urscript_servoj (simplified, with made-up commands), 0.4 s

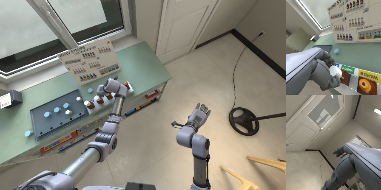R joints -26 7 135 139 58 -140, 390 -304 245, 37 -38 -85, 75 -42 52, 96, tips 15 -12 123, 26 105 124, 5 106 125, -16 106 122, -40 102 103. L joints 18 -7 70 -43 -86 89, 511 319 134, 1 -1 -100, -10 -99 1, 37, tips 15 -21 124, 23 -73 125, 5 -73 125, -11 -40 66, -27 -37 59. Torso joints 609. Base. Camera 216 6 916, 36 4 -93, 10 -99 0
right: servoj([-0.4483, 0.1241, 2.3528, 2.4280, 1.0038, -2.4363])
right: rq_move(0)
right: set_thumb([0.015, -0.012, 0.123])
right: set_index([0.026, 0.105, 0.124])
right: set_middle([0.005, 0.106, 0.125])
right: set_ring([-0.016, 0.106, 0.122])
right: set_little([-0.040, 0.102, 0.103])
left: servoj([0.3110, -0.1145, 1.2172, -0.7466, -1.4949, 1.5508])
left: rq_move(156)
left: set_thumb([0.015, -0.021, 0.124])
left: set_index([0.023, -0.073, 0.125])
left: set_middle([0.005, -0.073, 0.125])
left: set_ring([-0.011, -0.040, 0.066])
left: set_little([-0.027, -0.037, 0.059])
set_torso([0.609])
set_base([0.000, 0.000, 0.0000])

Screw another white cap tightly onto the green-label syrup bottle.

right: servoj([-0.4480, 0.1246, 2.3527, 2.4301, 1.0047, -2.4367])
left: servoj([0.6337, -0.0735, 0.7468, -0.4970, -1.8557, 2.3727])
left: set_middle([0.005, -0.072, 0.125])
left: set_ring([-0.012, -0.041, 0.065])
left: set_little([-0.027, -0.038, 0.059])
